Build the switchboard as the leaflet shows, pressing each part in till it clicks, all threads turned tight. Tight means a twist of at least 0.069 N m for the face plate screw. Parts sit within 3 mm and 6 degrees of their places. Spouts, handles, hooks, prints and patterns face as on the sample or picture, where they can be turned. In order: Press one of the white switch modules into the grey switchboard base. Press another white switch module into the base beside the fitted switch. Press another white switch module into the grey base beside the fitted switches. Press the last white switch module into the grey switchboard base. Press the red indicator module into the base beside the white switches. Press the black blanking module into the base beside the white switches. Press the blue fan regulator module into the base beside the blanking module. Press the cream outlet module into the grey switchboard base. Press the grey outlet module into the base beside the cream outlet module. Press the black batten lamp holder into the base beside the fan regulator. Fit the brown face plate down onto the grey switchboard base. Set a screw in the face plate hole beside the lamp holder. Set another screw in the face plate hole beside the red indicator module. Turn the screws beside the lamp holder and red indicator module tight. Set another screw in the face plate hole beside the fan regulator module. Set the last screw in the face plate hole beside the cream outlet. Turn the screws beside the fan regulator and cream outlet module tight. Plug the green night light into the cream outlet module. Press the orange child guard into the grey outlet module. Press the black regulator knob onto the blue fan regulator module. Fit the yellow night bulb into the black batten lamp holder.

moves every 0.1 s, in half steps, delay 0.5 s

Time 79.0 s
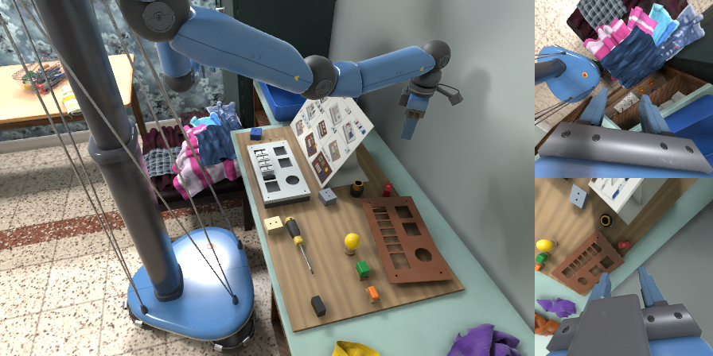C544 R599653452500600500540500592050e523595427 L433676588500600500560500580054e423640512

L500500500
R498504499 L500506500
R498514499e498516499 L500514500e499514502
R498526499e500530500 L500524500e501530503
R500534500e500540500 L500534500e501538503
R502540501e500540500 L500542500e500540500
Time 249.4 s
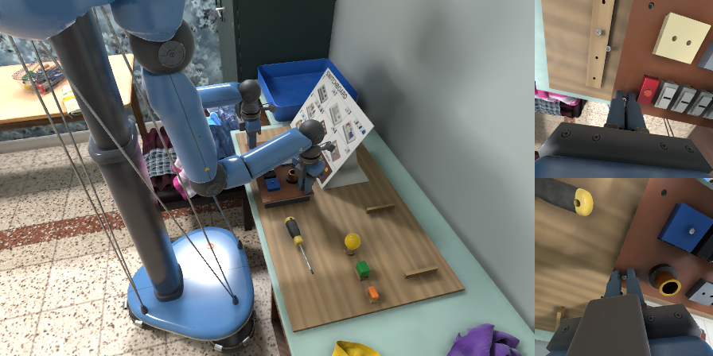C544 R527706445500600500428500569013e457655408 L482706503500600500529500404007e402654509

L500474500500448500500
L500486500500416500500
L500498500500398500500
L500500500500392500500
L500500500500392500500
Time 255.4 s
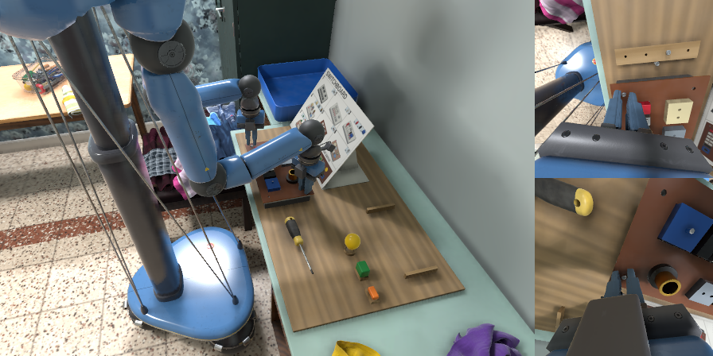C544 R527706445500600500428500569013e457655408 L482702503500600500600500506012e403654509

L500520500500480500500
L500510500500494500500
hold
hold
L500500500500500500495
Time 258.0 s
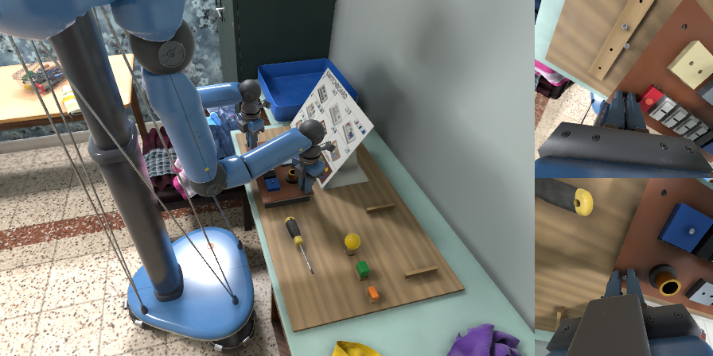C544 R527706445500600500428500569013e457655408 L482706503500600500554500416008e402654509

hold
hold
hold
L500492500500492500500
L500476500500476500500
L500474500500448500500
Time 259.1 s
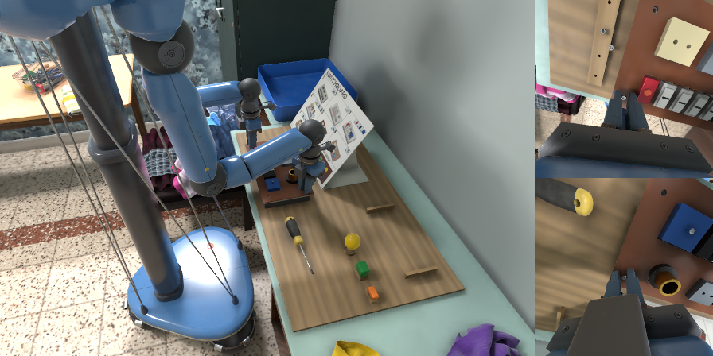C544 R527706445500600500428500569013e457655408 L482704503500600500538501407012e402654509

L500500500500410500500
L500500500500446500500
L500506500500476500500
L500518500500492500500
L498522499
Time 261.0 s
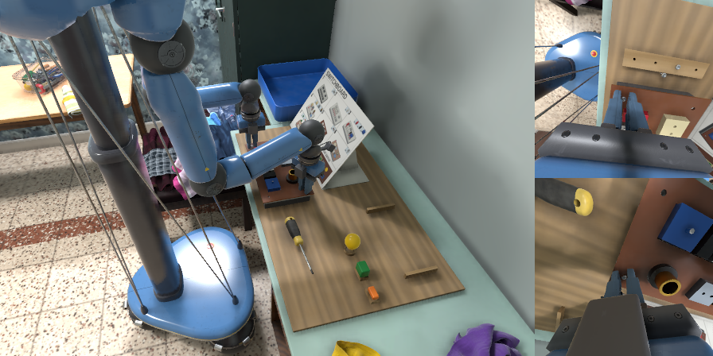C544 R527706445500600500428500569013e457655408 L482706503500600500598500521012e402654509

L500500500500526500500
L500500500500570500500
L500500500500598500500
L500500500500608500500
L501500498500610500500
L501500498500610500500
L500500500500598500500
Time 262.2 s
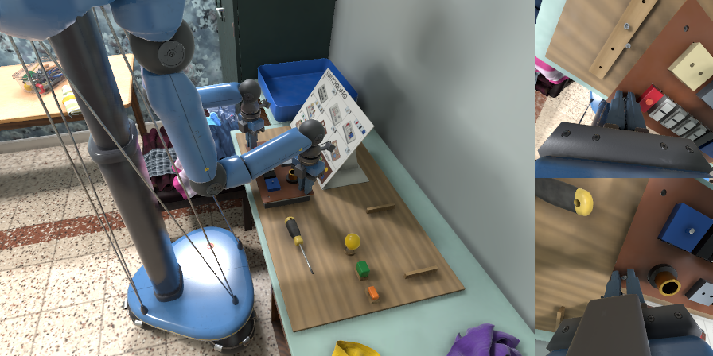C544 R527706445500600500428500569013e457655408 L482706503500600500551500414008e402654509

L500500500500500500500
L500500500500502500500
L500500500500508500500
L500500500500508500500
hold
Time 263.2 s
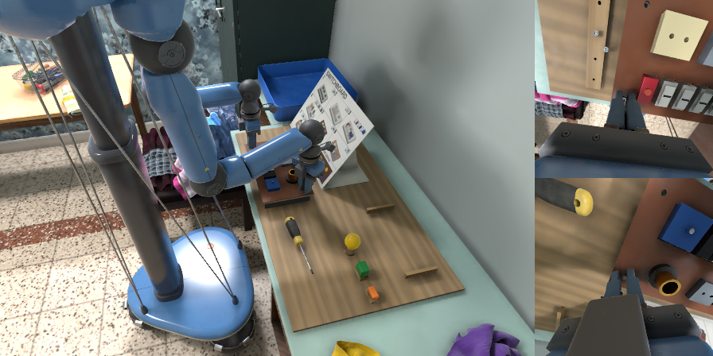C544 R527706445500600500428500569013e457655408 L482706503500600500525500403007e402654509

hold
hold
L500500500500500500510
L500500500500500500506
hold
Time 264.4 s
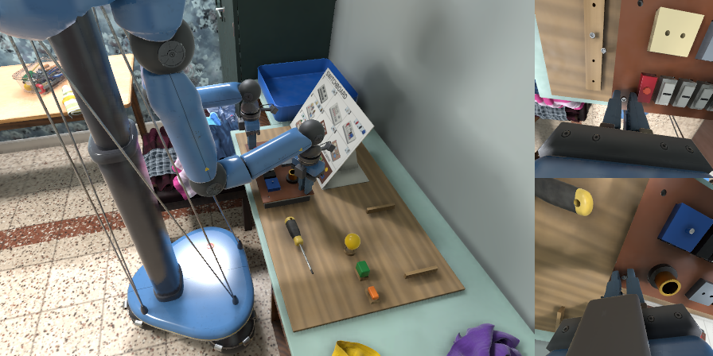C544 R527706445500600500428500569013e457655408 L482706503500600500520500402017e402654509

R493450521500496500500 L496454518500490500500
R483448543500488500503 L490450535500480500504
R475462568500482500500 L486460548500472500500
R469482587500478500500 L485474558502468501500
R466496596500476500500 L485484563501466503500
R464502595500476500500 L486490561499466502500
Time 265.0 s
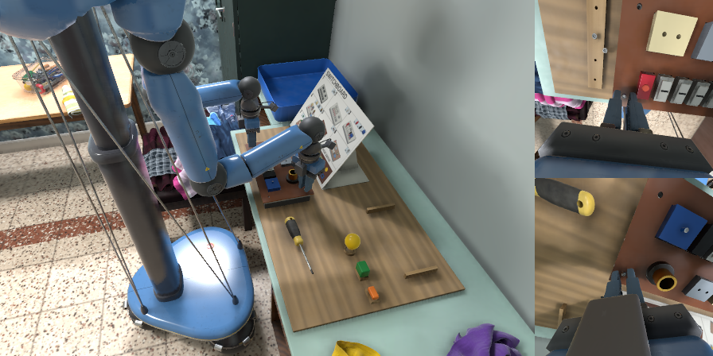C544 R527702446500600500428500569013e458655408 L482702503500600500520500402013e402654509

R464504594500476500500 L486492561500466500500
R466506594502476501500 L486492561502466501500
R466506594502474501500 L484494560502466501500
R466504594502474501500 L484494560502466501500
R464504595500476500500 L484494560502466501500
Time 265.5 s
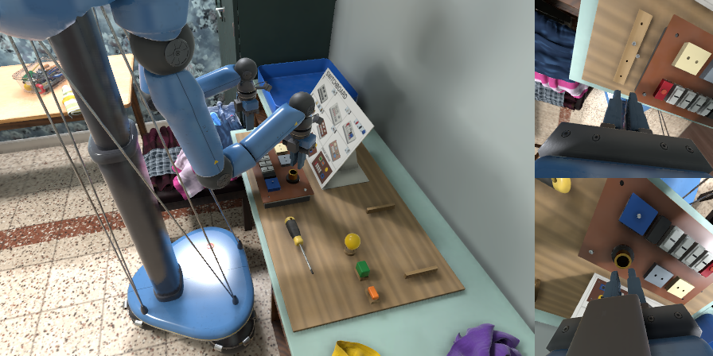C544 R520694465500600500417500556016e462654414 L478693517500600500545500411013e402653504

R464506595500476500500 L486494561500466500500
R466508594502476501500 L486496561500466500500
R468514590502476501500 L484498560502468501500
R471534579502480501500 L486502554502470501500
R476550564502484501500 L489506545502474501500
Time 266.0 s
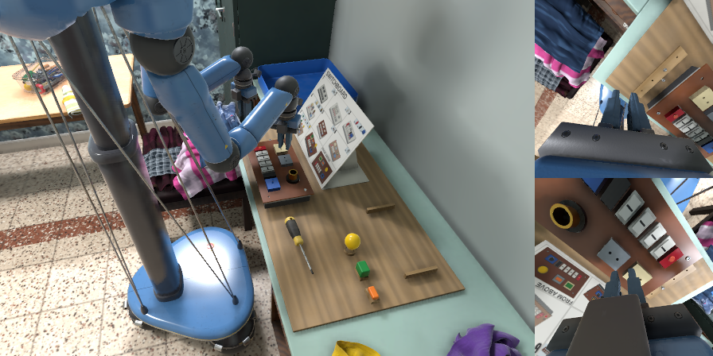C544 R511695492500600500406500534016e465651427 L474691534500600500572500430017e406654499

R485554539502488501500 L494508525502486501500
R494548519 L499506510500494500500
R499532504 L499504502500498500500
R502514501
R501506498500500500500
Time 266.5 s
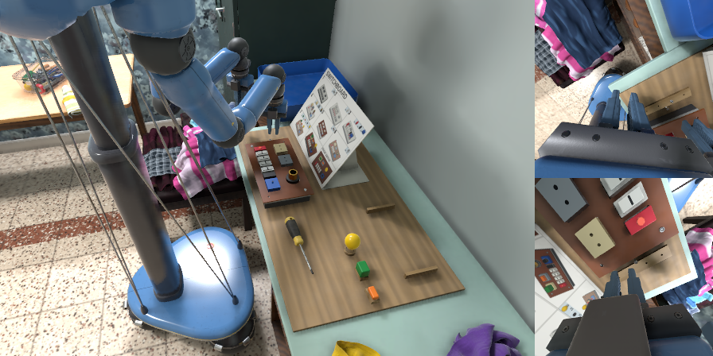C544 R501700517500600500401500513016e468643445 L470690550500600500590500456017e413655499

hold
hold
hold
R500508500
R500514500
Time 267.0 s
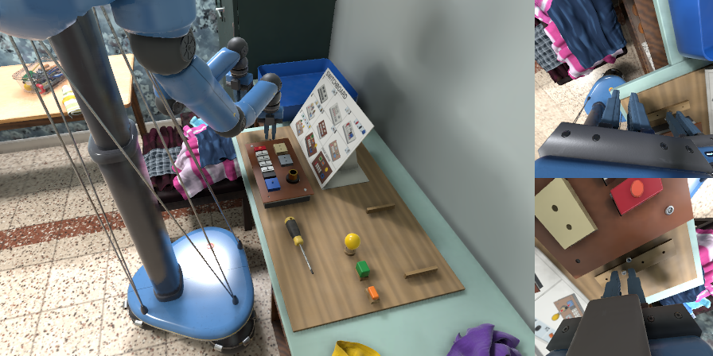C544 R499711523500600500400500507016e468640450 L469692554500600500593500463017e415655500

R500514500
R500508500
hold
R500500500
R500500500500500500493
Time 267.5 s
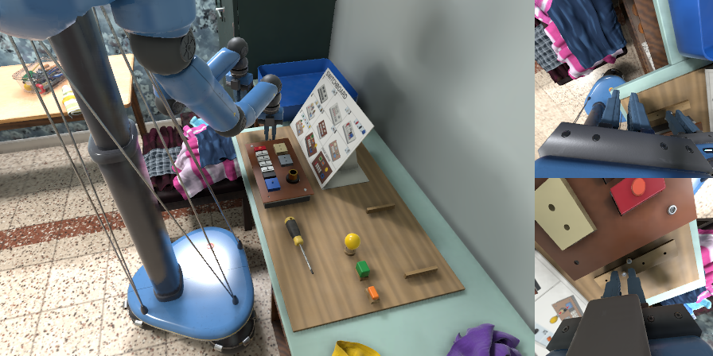C544 R499712523500600500400500507016e468640450 L469692554500600500593500463017e415655500

hold
R500500500
hold
R500500500
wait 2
R500500500500500500497
hold
R500500500500500500497
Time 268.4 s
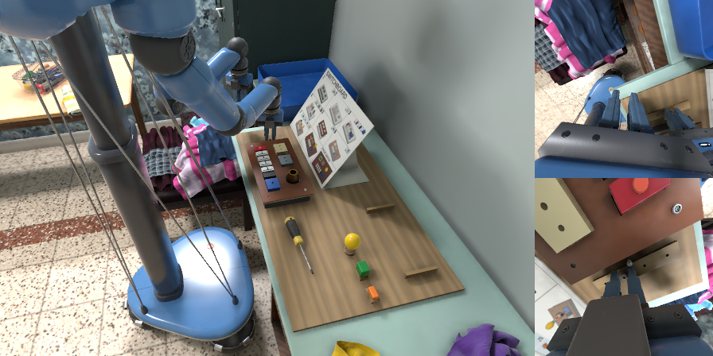C544 R499714523500600500400500507016e469639451 L469692554500600500593500463017e415655500

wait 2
R500480500
R499460496500498500500
R499442478500492500500
R499432460500484500500
R499442439500474500500
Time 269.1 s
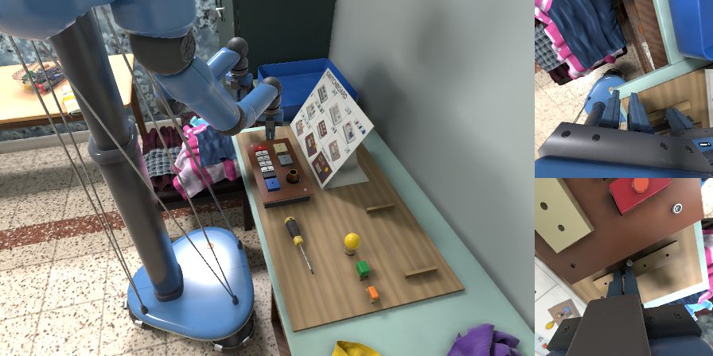C544 R499714523500600500400500507008e469639451 L469692554500600500593500463017e415655500

R499462422500466500500 L501498496
R497480415500462500500 L511504485500492500500
R497490415498462499500 L521510469500482500500
R497496415497462501500 L533514452500474500500
R498496413497464501500 L544518439500468500500
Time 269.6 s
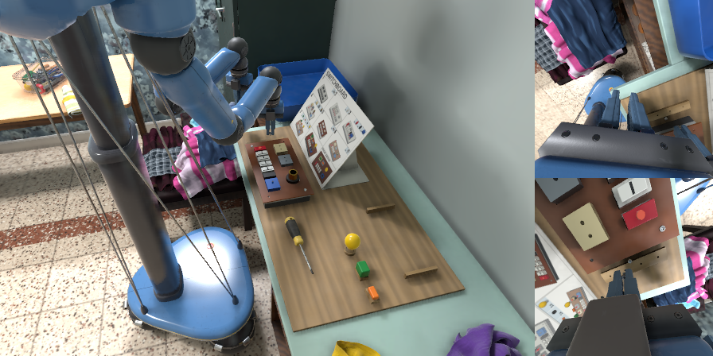C544 R499700517500600500400500498008e467643445 L469692554500600500593500463017e415655500

R498496413498464499500 L549520434500464500500
R497496415500462500500 L550520432500462500500
R499496415500462500500 L550520432501462498500
R499496415498464499500 L548522434499462497500
R499496415498464499500 L548530434498464499500
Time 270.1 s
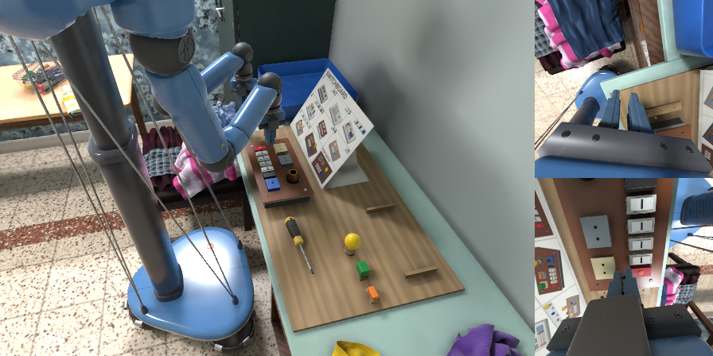C544 R498696493500600500407500463008e461652426 L475694545500600500597500478017e413655500

R497496415498464499500 L546538437500466500500
R497498415498462499500 L537542453501472498500
R499500415499462502500 L523542470498482499500
R498506417499464502500 L511530485498492499500
R497516421498466499500 L503514497
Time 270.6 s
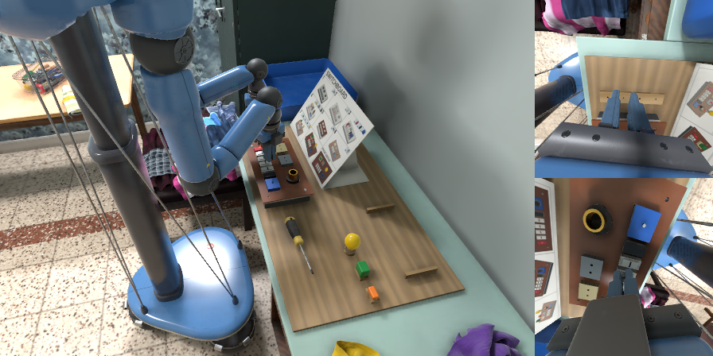C544 R498695469500600501426501433008e452655408 L489701527500600500599500513017e412655504

R498528438499474497500 L498506499
R498538461498482499500
R499530483
R501514496500498500500
R503506499
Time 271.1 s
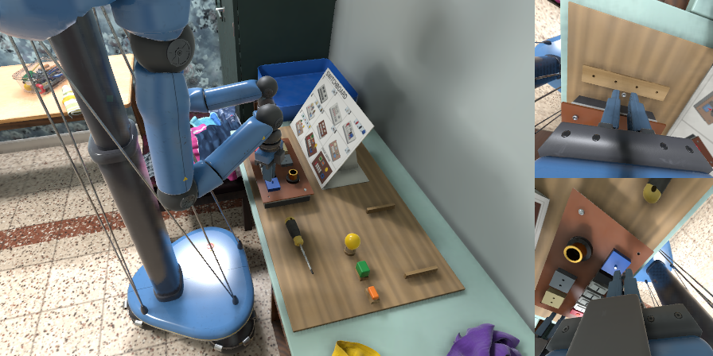C544 R497695446499600501454500411008e440655395 L496711517499600500595500531017e417656507

R500502500
L500498500
hold
hold
hold
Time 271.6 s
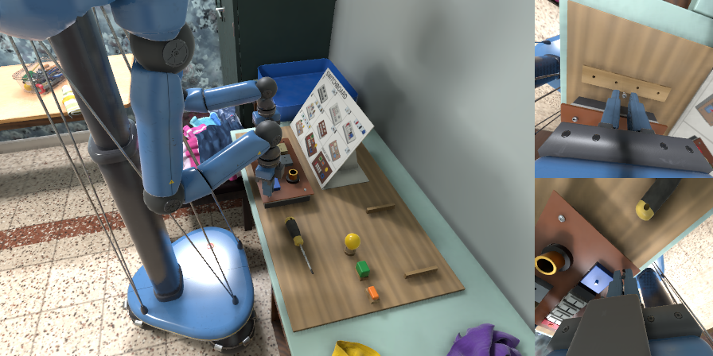C544 R497702438500600500464500407008e433654391 L495711517500600500595500531017e416656506

R503504499 L502508501
R503506499 L502514501
R500508500 L500512500
R500508500 L498508499500500500492
R498508499 L500506500
R498508499 L500502500
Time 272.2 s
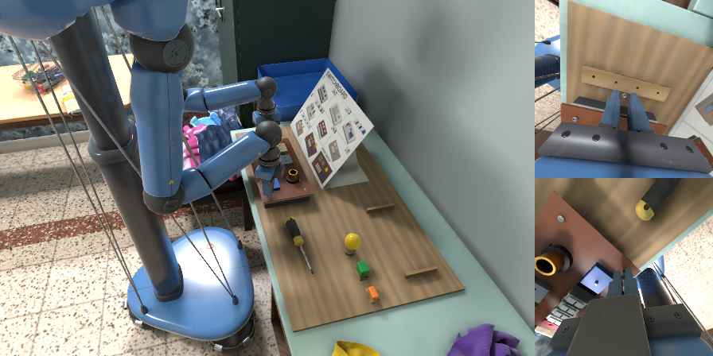C544 R497702438500600500464500407008e433654391 L495711517500600500595500531017e416656507

R500508500 L500500500500500500495
R500506500 L500500500500500500497
R500504500
L500500500500500500497
hold
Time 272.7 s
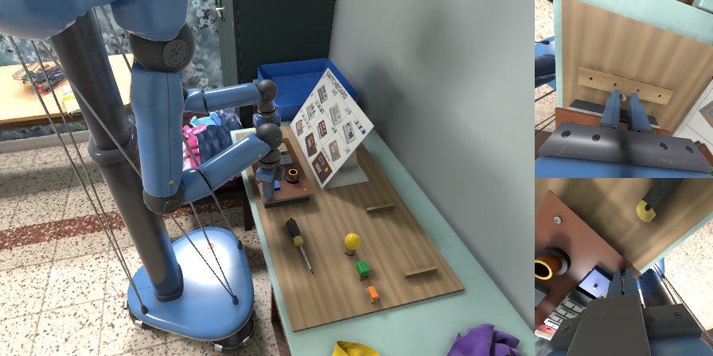C544 R497704438500600500464500407008e433654391 L496714517500600500595500531012e417656507

hold
L500484500
L500466500
L502446501500498500500
L507438498500494500500
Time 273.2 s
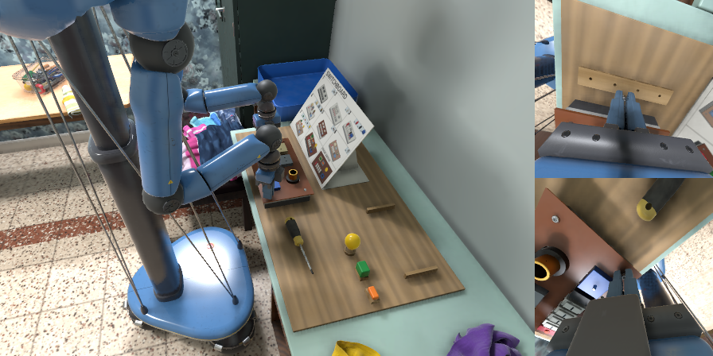C544 R497705438500600500464500407008e433654391 L496714517500600500595500531007e417656507

L525456489500484500500
L542480482500474500500
L549492479500468500500
L549500479499468502500
L545504479499470502500
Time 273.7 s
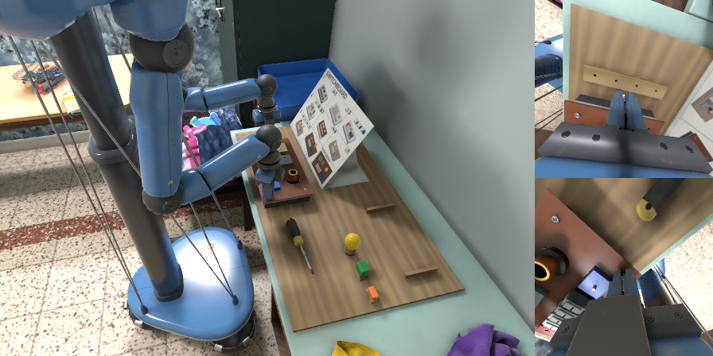C544 R497705438500600500464500407008e433654391 L496705517500600500595500532007e418656507

L540504482500474500500
L525504489499482497500
L512504496498492499500
L503504499500498500500
hold
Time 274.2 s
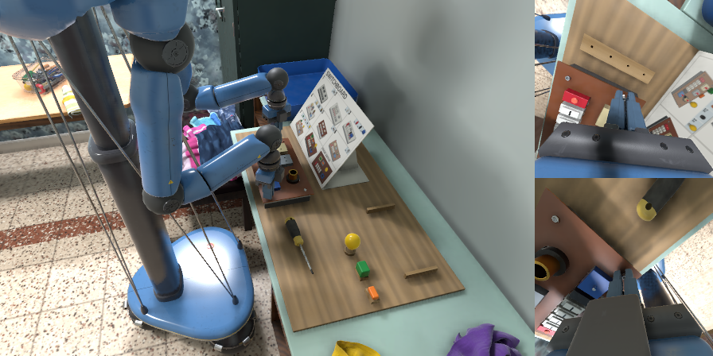C544 R497705438500600500464500407008e433654391 L507701512499600500583500556007e430655508

L500500500
hold
hold
L500502500
L502506501
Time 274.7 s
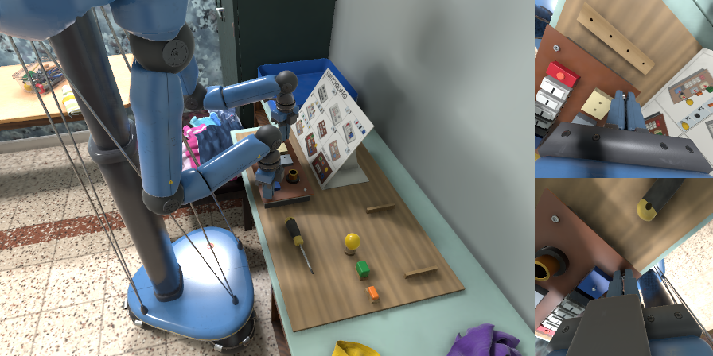C544 R497705438500600500464500407008e433654391 L512702510500600500576500565007e433655508

L502508501
L500508500
L500508500
L500508500
L500508500
L500508500
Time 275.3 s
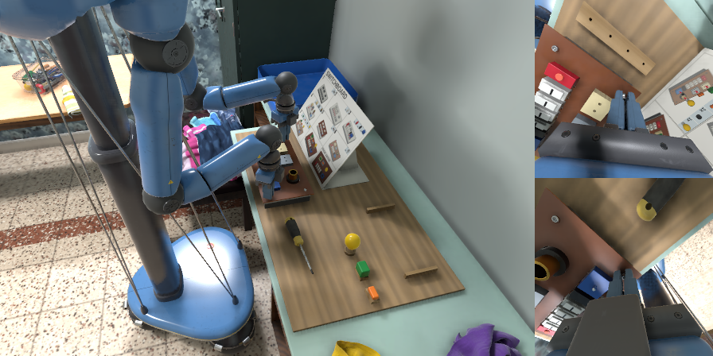C544 R497705438500600500464500407008e433654391 L512703510500600500576500565007e433655508

hold
hold
R500504500500546500500 L501504503500546500500
R500504500500592500500 L499504502500592500500
R500504500500608500500 L501504503500608500500
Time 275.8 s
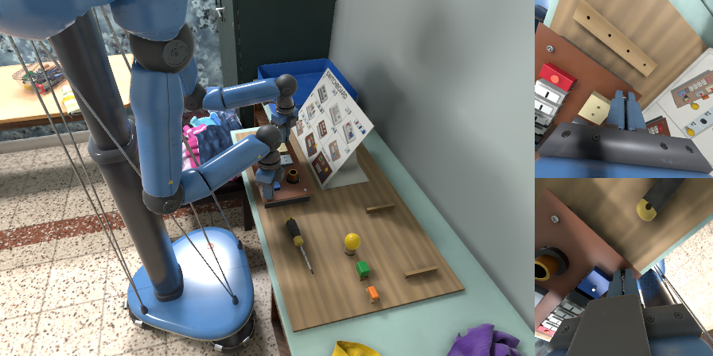C544 R497705438500600500464500407008e433654391 L512705510500600500576500565007e433655508

R500504500500610500500 L502504501500610500500
R500504500500610500500 L502504501500610500500
R500504500500610500500 L501504503500604500500
R500504500499610502500 L501504503500570500500
R500504500499604502500 L502504501500532500500
R500504500500574500500 L502504501500512500500
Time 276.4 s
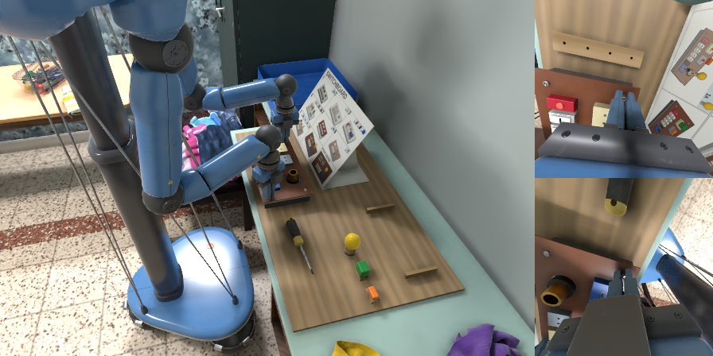C544 R497705438500600500415501448008e433654391 L512705510500600500600500505007e433655508

R500504500500542500505 L502504501500504500505
R500504500500518500500
hold
hold
hold
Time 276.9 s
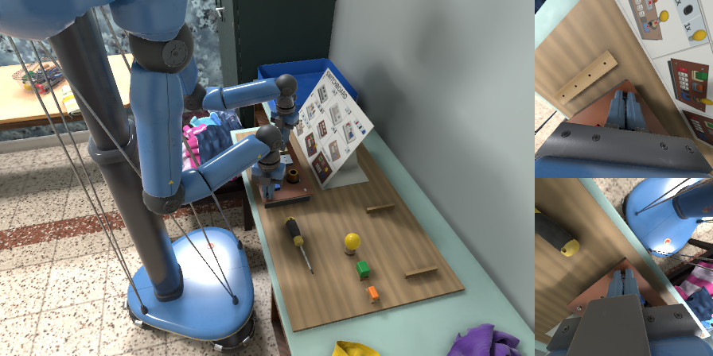C544 R497705438500600500410500543008e433654391 L512705510500600500583500444007e433655508

hold
hold
hold
hold
R500484500500484500500 L500484500500484500500
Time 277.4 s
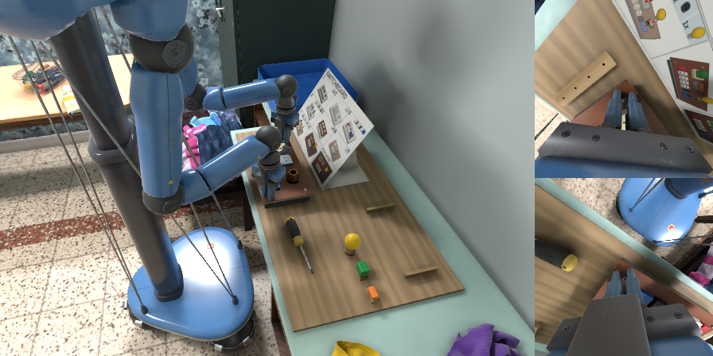C544 R497706438500600500415500553013e433654391 L512706510499600500582500443012e433655508

R500470500500464500500 L497472501500462500500
R500478500500434500500 L497480501500432500500
R500494500500406500500 L500494500500406500500
R500500500500394500500 L500500500500394500500
R500500500500390500500 L500500500500392500500
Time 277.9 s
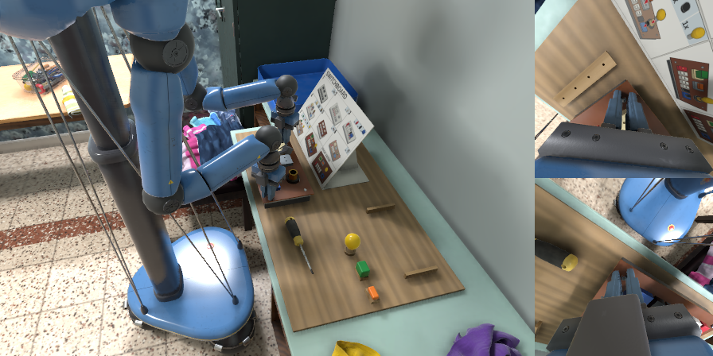C544 R497706438500600500415500553013e433654391 L512706510500600500582500443012e433655508

R500500500500390500500 L500500500500392500500
R500500500500392500500 L500500500500390500500
R500500500500392500500 L500500500500390500500
R500500500500392500500 L500500500500392500500
R500500500498392499500 L500498500500392500500
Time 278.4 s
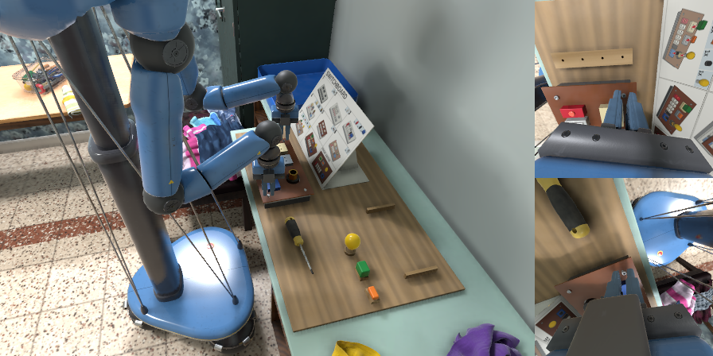C544 R497702438500600500403500476013e433654391 L512702510500600500598500520012e433655508

R500500500498390499500 L500498500500392500500
R498500499500390500500 L500500500500392500500
R498500499500392500500 L500500500500392500500
R500500500500392500500 L498500499500392500500
R500498500500392500500 L498500499500390500500
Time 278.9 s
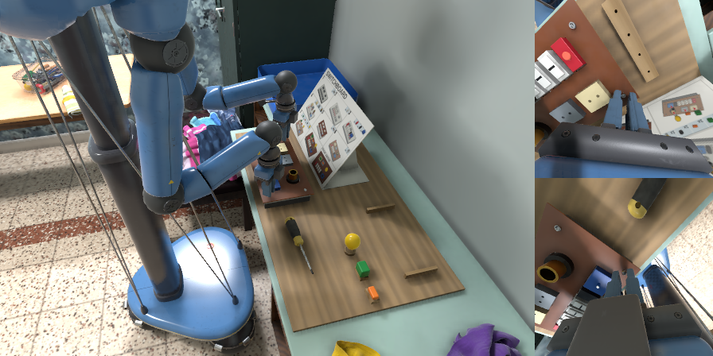C544 R497702438500600500462501408013e433654391 L512702510500600500541500591012e433655508

R500498500500392500500 L500500500500390500500
R500500500498390499500 L500500500498392499500
R500500500498390499500 L500500500498392499500
R500500500500392500500 L500500500500392500500
R500500500500392500500 L500498500500392500500
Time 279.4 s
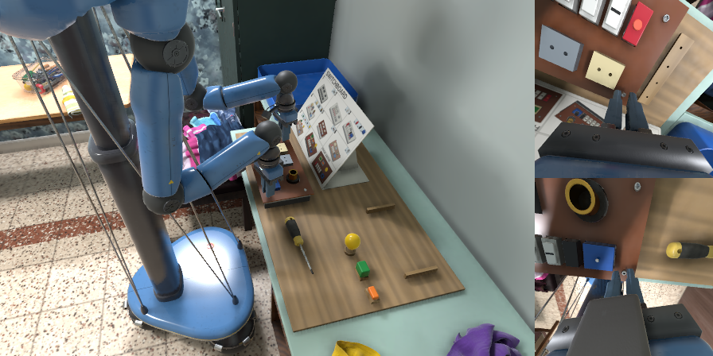C544 R497702438500600500569500428013e433654391 L512702510500600501434500575012e433655508

R500500500500392500500 L500498500500392500500
R500500500500392500500 L500500500500390500500
R500500500500392500500 L500500500500394500500
R500500500500390500500 L500500500500408500500
R500500500500394500500 L500502500500428500500
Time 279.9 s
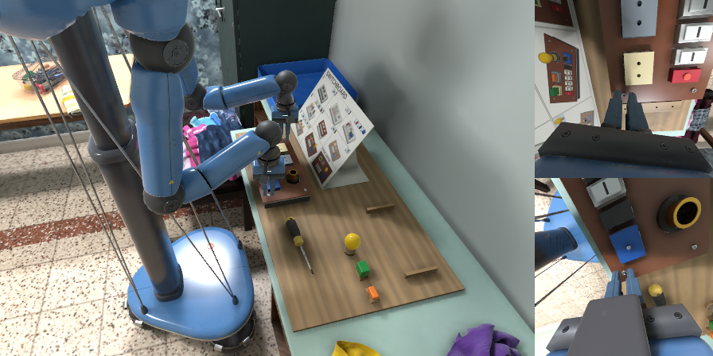C544 R497702438500600500599500513013e433654391 L512702510500600500400500491012e433655508

R500498500500406500500 L500510500500452500500
R500500500500420500500 L498518499500474500500
R500510500500438500500 L498518499500488500500
R500520500500458500500 L500510500
R498518499500478500500
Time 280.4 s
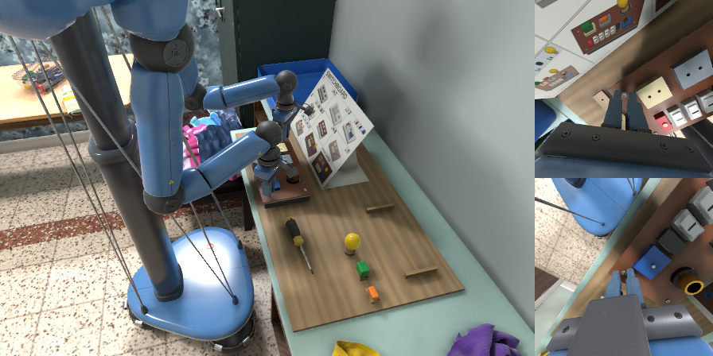C544 R497702438500600500529500596013e433654392 L512702510500600500459500409012e433655508

R500510500
hold
hold
R498498499500500500495 L500500500500500500495
hold
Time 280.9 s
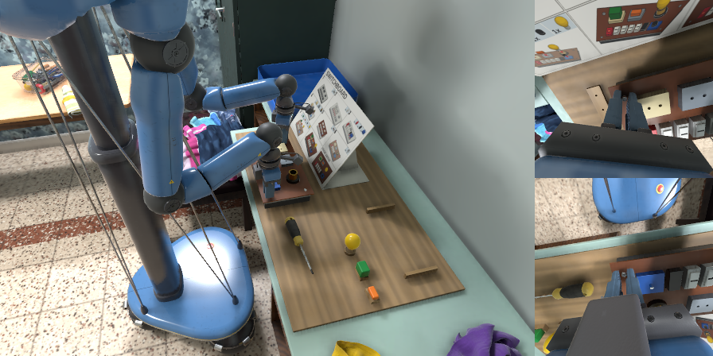C544 R497704438500600500471500596013e433654391 L512705510500600500477500403012e433655508

R500500500500500500495
hold
R500500500500500500497 L500500500500500500497
hold
R501500498500500500497 L500500500500500500497
hold
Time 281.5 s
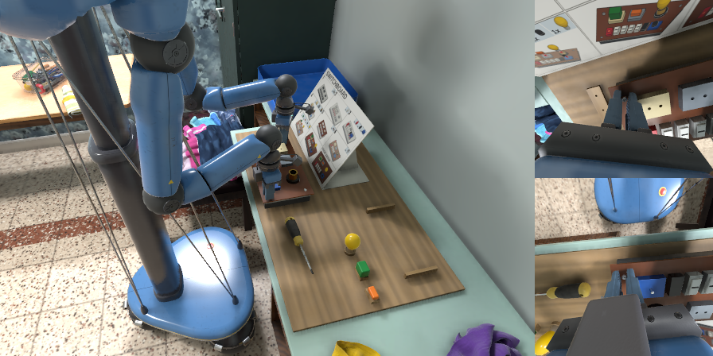C544 R497705438500600500468500595013e433654391 L512705510500600500477500403012e433655508

hold
hold
R500500500498508499500 L500500500502508501500
R500500500498546499500 L500500500500548500500
R500500500500588500500 L500500500500588500500
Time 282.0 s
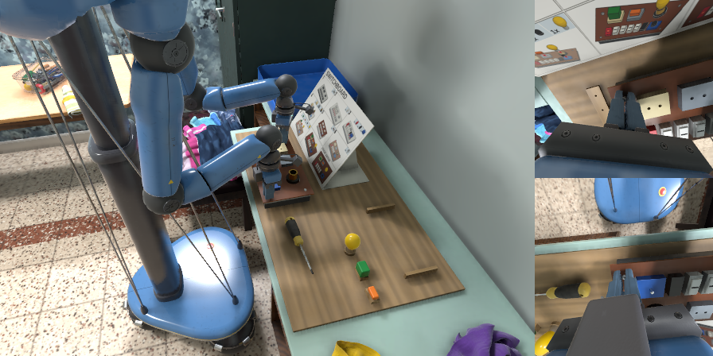C544 R497705438500600500468500595008e433654391 L512705510500600500477499403008e433655508

R500500500500606500500 L500500500500604500500
R501500498500608500500 L500500500500608500500
R501500498500608500500 L500500500500610500500
R501500498500608500500 L500500500500608500500
R501500498498610499500 L500500500500608500500
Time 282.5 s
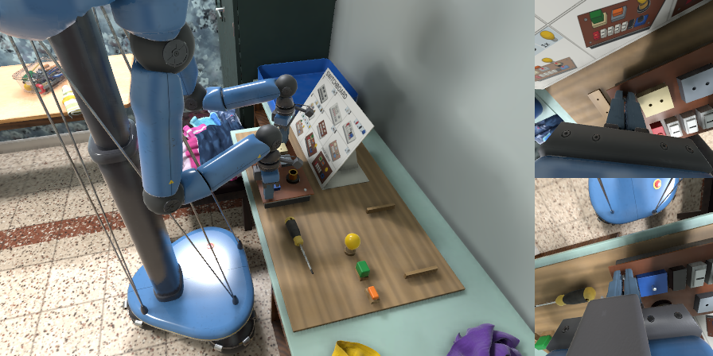C544 R497705438500600500492500600007e433654391 L512705510500600500453500412008e433655508

R501500498498610499500 L500500500500608500500
R501500498500608500500 L500500500500610500500
R501500498500608500500 L500500500500610500500
R501500498500610500500 L500500500500608500500
R501500498500608500500 L500500500500608500500
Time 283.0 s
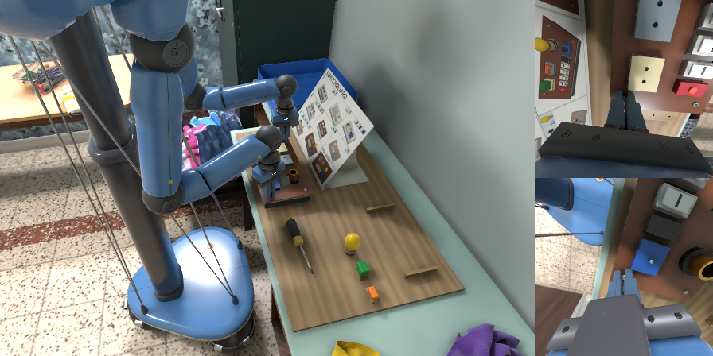C544 R497705438500600500582500557007e433654391 L512705510500600500400500496008e433655508

R501500498500608500500 L500500500500610500500
R501500498498610499500 L500500500500608500500
R501500498498610499500 L500500500500608500500
R501500498500608500500 L499500502500608500500
R500500500500608500500 L499500502500610500500
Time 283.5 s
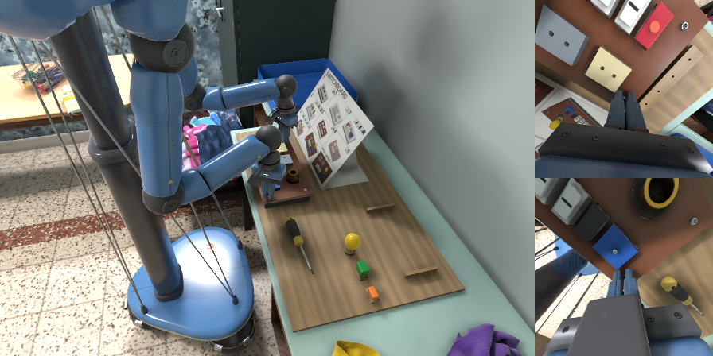C544 R497705438500600501591500458007e432654391 L512705510500600500446500584008e433655508

R500500500500608500500 L499500502500608500500
R501500498500608500500 L499500502502608501500
R501500498500610500500 L499500502502608501500
R500502500500610500500 L499500502500608500500
R500502500500608500500 L499500502500610500500
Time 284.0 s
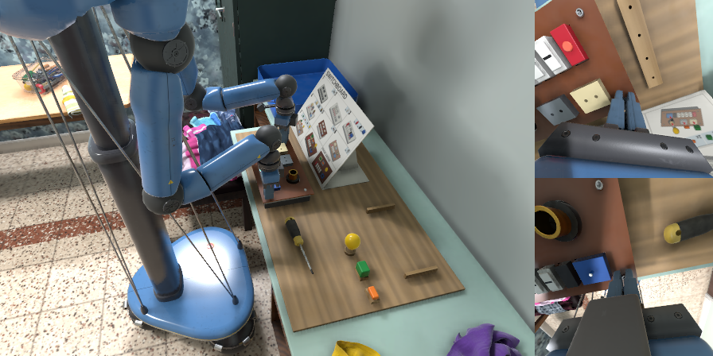C544 R497705438500600500498500400007e433654391 L512706510500600500555500583008e432655508

R500502500500608500500 L499500502500610500500
R500502500500608500500 L499500502500602500500
R500502500500608500500 L499500502500568500500
R500502500500604500500 L499500502502532501500
R500502500500582500500 L499500502503512499500
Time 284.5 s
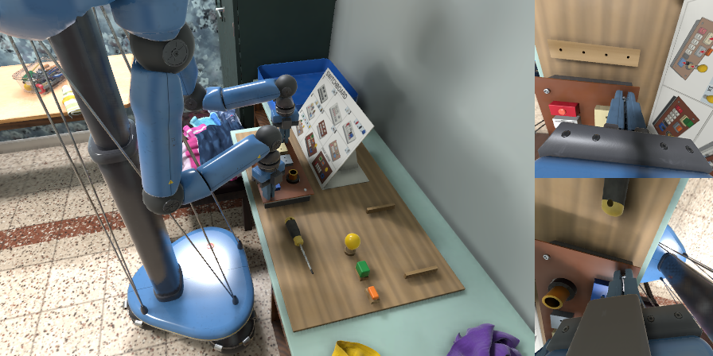C544 R497706438500600500418500443007e433654391 L512706510500600500600500505008e433655508

R500502500500554500505 L499500502501502498505
R500502500500526500500 L499500502500500500500
R500502500500508500500
hold
L500500500
